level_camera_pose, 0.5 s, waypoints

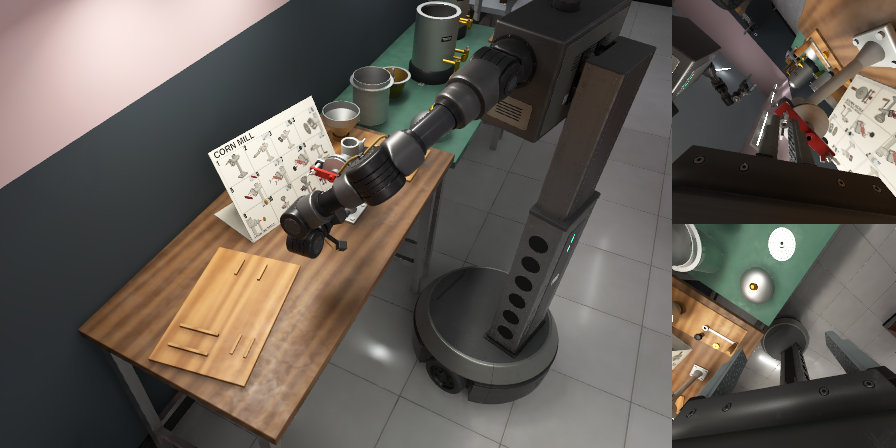R 515 713 1740, 0 100 0, 94 0 35, 110. L 17 934 1090, 47 0 88, -73 56 39, 14. Base. Camera 1155, 0 69 72, 100 1 0
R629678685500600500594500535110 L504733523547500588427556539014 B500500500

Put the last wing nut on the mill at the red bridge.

L504734523547500588427556539007
